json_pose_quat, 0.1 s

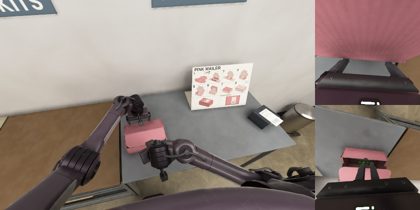R 364 -27 160, 45 13 -88, -28 96 0, 14. L 587 6 67, 10 0 -99, -2 100 0, 110. Base. Head -12 50. Camera 131 -16 771, 62 -13 -77, -20 -98 0
{"right": {"position": [0.364, -0.027, 0.160], "rotation": [0.239, -0.136, 0.961, 0.032], "gripper": 0.014}, "left": {"position": [0.587, 0.006, 0.067], "rotation": [0.052, -0.011, 0.999, 0.001], "gripper": 0.110}, "base": [0.000, 0.000, 0.000], "head": [-0.202, 0.881]}

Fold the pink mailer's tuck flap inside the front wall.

{"right": {"position": [0.381, -0.027, 0.162]}, "left": {"position": [0.587, 0.006, 0.066]}}
